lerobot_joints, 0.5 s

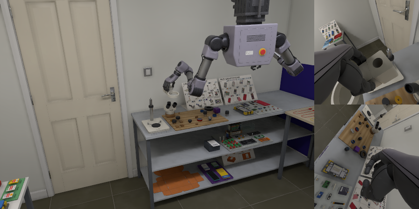R joints 11 44 126 66 -95 -60, 458 -353 1213, 34 -25 -91, 11 97 -22, 4, tips 15 33 108, 22 60 109, 5 44 74, -11 40 66, -27 38 59. L joints 3 18 110 -21 -110 98, 404 465 1117, 20 4 -98, 22 -98 1, 44, tips 15 -20 124, 23 -78 125, 5 -78 125, -13 -76 121, -33 -72 110. Torso joints 762. Base. Camera -1467 825 1639, 94 -13 -33, -15 -99 -5
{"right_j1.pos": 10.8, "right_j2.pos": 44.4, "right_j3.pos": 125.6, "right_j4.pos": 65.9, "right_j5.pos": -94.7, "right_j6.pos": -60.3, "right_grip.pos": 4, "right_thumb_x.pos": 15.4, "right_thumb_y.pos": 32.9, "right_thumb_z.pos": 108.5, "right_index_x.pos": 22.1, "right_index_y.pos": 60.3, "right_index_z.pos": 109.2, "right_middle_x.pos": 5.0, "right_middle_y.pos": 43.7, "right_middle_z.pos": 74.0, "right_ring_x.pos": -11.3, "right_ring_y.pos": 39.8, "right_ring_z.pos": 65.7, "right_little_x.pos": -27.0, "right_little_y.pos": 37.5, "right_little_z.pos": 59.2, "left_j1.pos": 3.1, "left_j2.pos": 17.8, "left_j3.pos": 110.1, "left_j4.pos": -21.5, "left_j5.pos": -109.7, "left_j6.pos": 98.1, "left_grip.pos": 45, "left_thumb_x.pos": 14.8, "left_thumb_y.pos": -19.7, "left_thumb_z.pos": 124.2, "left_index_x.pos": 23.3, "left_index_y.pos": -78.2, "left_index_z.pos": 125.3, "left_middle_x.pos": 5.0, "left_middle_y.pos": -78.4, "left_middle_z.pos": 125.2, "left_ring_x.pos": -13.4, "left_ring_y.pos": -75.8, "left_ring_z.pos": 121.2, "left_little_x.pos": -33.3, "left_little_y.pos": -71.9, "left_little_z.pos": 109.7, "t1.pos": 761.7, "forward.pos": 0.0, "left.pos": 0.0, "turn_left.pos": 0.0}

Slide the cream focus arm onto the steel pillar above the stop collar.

{"right_j1.pos": 10.9, "right_j2.pos": 44.1, "right_j3.pos": 125.5, "right_j4.pos": 65.7, "right_j5.pos": -95.0, "right_j6.pos": -60.3, "right_grip.pos": 4, "right_thumb_x.pos": 15.1, "right_thumb_y.pos": 32.3, "right_thumb_z.pos": 108.5, "right_index_x.pos": 22.3, "right_index_y.pos": 60.8, "right_index_z.pos": 109.1, "right_middle_x.pos": 5.0, "right_middle_y.pos": 43.8, "right_middle_z.pos": 73.7, "right_ring_x.pos": -11.5, "right_ring_y.pos": 40.0, "right_ring_z.pos": 65.2, "right_little_x.pos": -27.0, "right_little_y.pos": 37.7, "right_little_z.pos": 58.5, "left_j1.pos": 12.8, "left_j2.pos": 29.4, "left_j3.pos": 90.7, "left_j4.pos": -8.7, "left_j5.pos": -107.8, "left_j6.pos": 93.9, "left_grip.pos": 30, "left_thumb_x.pos": 19.2, "left_thumb_y.pos": -60.7, "left_thumb_z.pos": 108.2, "left_index_x.pos": 21.4, "left_index_y.pos": -53.5, "left_index_z.pos": 119.2, "left_middle_x.pos": 5.0, "left_middle_y.pos": -63.7, "left_middle_z.pos": 121.3, "left_ring_x.pos": -13.3, "left_ring_y.pos": -70.2, "left_ring_z.pos": 120.2, "left_little_x.pos": -33.6, "left_little_y.pos": -71.6, "left_little_z.pos": 109.7, "t1.pos": 761.9, "forward.pos": 0.0, "left.pos": 0.0, "turn_left.pos": 0.0}
